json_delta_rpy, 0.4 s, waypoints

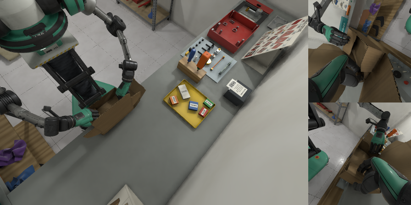R 442 -82 891, 0 2 -100, -4 100 2, 39, tips 15 21 124, 21 74 126, 4 76 126, -13 73 122, -28 76 109. L 481 144 863, 48 -2 -88, 4 100 0, 0, tips 14 -39 124, 17 -52 125, 4 -52 125, -13 -50 122, -28 -49 109. Base. Camera 813 1 1673, -24 30 -92, 68 73 6

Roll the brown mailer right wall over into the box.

{"right": {"position": {"x": 1.5, "y": 1.1, "z": -14.8}, "rotation": {"roll": -1.0, "pitch": 0.2, "yaw": 0.0}, "grip": 0.30, "thumb": {"thumb_x": 0.1, "thumb_y": 5.8, "thumb_z": -1.0}, "index": {"index_x": 0.0, "index_y": -6.0, "index_z": -1.1}, "middle": {"middle_x": 0.0, "middle_y": -4.5, "middle_z": -1.1}, "ring": {"ring_x": 0.0, "ring_y": -5.0, "ring_z": 0.0}, "little": {"little_x": 0.0, "little_y": -5.7, "little_z": 0.1}}, "left": {"position": {"x": 0.7, "y": 1.9, "z": -5.1}, "rotation": {"roll": -0.2, "pitch": 1.0, "yaw": 0.4}, "thumb": {"thumb_x": 5.6, "thumb_y": -25.9, "thumb_z": -12.0}, "index": {"index_x": 2.4, "index_y": 16.3, "index_z": -6.9}, "middle": {"middle_x": -0.2, "middle_y": 5.7, "middle_z": -2.8}, "ring": {"ring_x": 1.5, "ring_y": 5.2, "ring_z": -1.7}, "little": {"little_x": -0.3, "little_y": 1.2, "little_z": -0.4}}, "base": {"forward": 0.0, "left": -0.1, "turn_left": 0.0}}
